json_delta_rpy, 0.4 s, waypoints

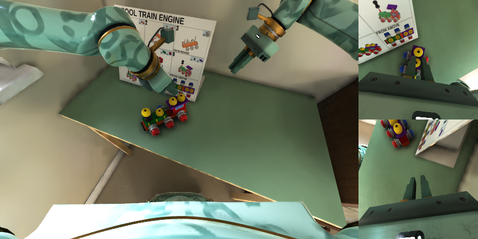R 602 -208 160, -9 50 -86, 98 18 0, 13. L 504 17 152, 27 -43 -86, -86 -51 -1, 13. Base. Camera 214 -1 446, 51 -1 -86, -1 -100 0

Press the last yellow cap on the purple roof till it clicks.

{"right": {"position": {"x": -0.4, "y": -0.2, "z": -0.2}}, "left": {"position": {"x": -2.1, "y": 0.2, "z": 73.5}, "rotation": {"roll": 0.1, "pitch": 0.1, "yaw": 0.0}}}
